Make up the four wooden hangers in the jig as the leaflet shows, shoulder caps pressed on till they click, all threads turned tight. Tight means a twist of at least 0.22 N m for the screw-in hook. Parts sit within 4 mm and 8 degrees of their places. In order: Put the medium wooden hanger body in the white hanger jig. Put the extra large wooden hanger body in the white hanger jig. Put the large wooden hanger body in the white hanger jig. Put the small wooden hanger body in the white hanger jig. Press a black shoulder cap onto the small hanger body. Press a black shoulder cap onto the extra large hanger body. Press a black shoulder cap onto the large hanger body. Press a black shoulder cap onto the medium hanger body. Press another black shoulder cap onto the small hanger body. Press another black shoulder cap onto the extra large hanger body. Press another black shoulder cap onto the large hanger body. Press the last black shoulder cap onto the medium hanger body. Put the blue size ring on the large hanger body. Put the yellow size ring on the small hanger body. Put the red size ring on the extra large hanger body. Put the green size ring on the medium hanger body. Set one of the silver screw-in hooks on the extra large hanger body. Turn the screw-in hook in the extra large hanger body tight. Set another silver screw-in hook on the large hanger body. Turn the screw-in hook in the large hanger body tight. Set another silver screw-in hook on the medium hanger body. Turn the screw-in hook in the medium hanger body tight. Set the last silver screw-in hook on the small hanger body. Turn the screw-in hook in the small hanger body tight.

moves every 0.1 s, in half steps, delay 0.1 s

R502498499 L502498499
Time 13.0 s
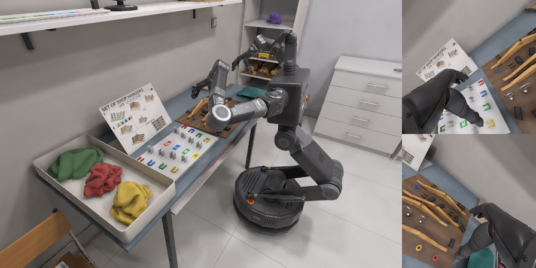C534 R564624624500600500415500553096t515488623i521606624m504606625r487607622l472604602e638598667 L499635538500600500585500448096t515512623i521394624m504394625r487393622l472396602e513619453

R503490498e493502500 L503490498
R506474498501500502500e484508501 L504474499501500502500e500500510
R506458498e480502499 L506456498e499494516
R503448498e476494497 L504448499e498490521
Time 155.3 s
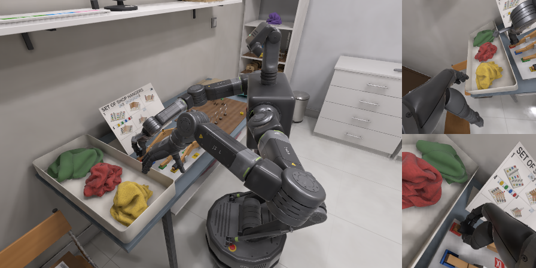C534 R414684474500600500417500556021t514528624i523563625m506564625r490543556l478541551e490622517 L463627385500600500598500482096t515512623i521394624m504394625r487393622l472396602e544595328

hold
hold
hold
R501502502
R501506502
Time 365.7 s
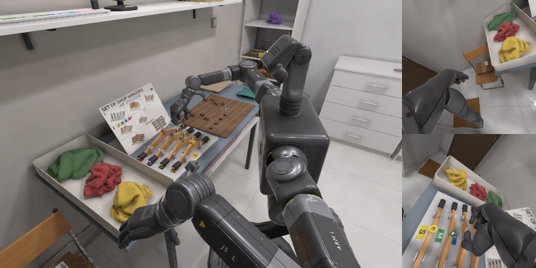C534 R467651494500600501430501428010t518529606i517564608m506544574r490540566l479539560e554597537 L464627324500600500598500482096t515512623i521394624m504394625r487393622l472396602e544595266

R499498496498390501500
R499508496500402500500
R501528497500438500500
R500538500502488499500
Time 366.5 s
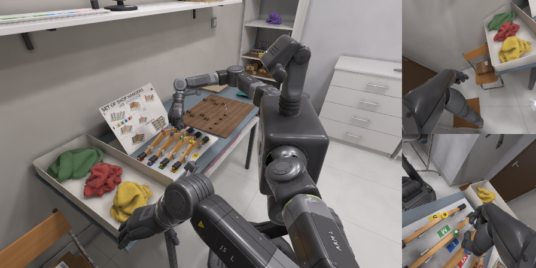C534 R467658493501600501475501403010t517529606i518564608m506544574r490540566l479539560e543601535 L463627324500600500598500482096t515512623i521394624m504394625r487393622l472396602e544594266

R501496502498594501500
R501498502498584501500i500500499
R500498500499580503500
R502498499501578502500
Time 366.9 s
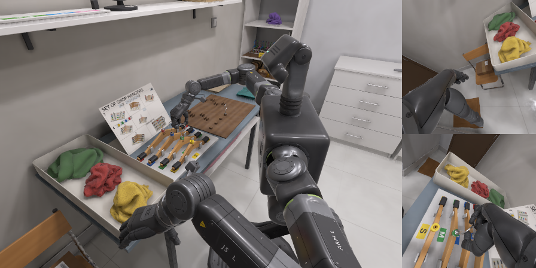C534 R467658494501600500419501441010t517529606i518565608m506544574r490540566l479539560e556600538 L464627323500600500598500482096t515512623i521394624m504394625r487393622l472396602e544594266

R503498501500578500500t501500500
R501498502500582500500
R500498500498586501500
R500498500501592502500
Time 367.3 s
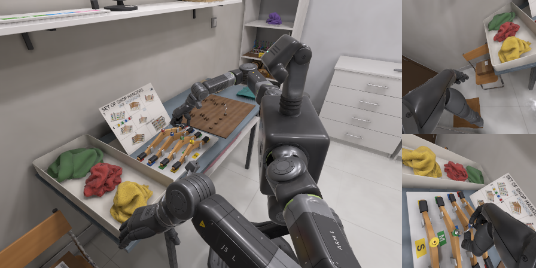C534 R468658494501600500400501493010t517529607i518565607m506544574r490540566l479539560e558600538 L464627323500600500598500482096t515512623i521394624m504394625r487393622l472396602e544594266

R500498500500600500500e426488481
R500498500500606500500i500500501
R502498499500608500500
R502500499502608499500e399490456
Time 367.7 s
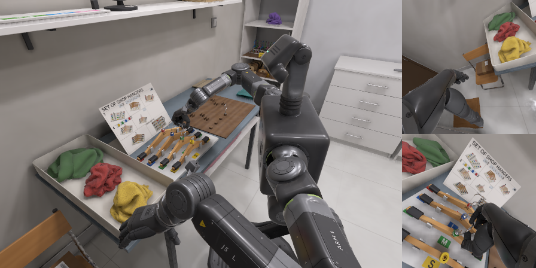C534 R468658494500600499419500559010t517529607i518565608m506544574r490540566l479539560e545598535 L464627324500600500598500482096t515512623i521394624m504394625r487393622l472396602e544594266

R501500497501608497500i500499500
R501500494501608497500t501501500e411476445
R504502495501608497500e419452439
R501498497501590497500e437446444
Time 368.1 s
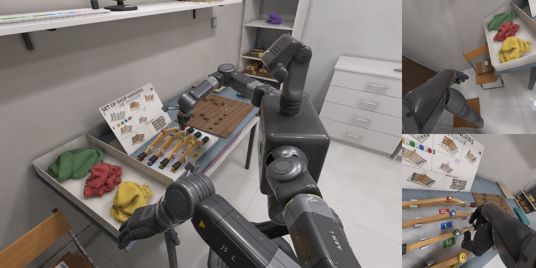C534 R468658494499600499483501599010t517529606i518565608m506544574r490540566l479539560e526597526 L463627324500600500598500482096t515512623i521394624m504394625r487393622l472396602e544594266

R500496500501550497500t501500500
Ri499499499
hold
Ri500499499
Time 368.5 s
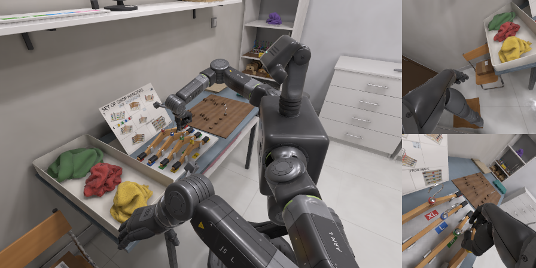C534 R468658493500600500524500597009t518530607i517565608m506544574r490540566l479539560e518590519 L463627323500600500598500482096t515512623i521394624m504394625r487393622l472396602e544595266

hold
Rt501500499
R501498502500480500500
R501498502500438500500e529488521
